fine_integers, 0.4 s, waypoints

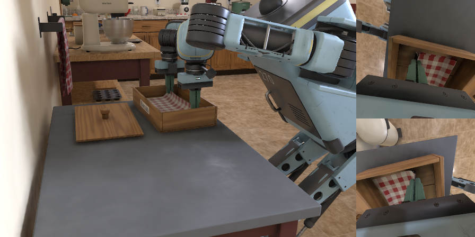R 403 -325 58, 0 1 -100, -99 -16 -1, 2. L 360 -80 57, -1 0 -100, 99 15 -1, 2. Base. Camera 651 1035 416, -19 -92 -33, -98 20 0
40276,-32524,5784,-23885,20248,36,189,35984,-7973,5697,-20393,-23822,57,228,0,0,0

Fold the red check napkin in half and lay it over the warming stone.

38526,-32795,4130,-23838,20349,48,2389,34230,-8182,4091,-20507,-23781,43,2428,-7,-4,1
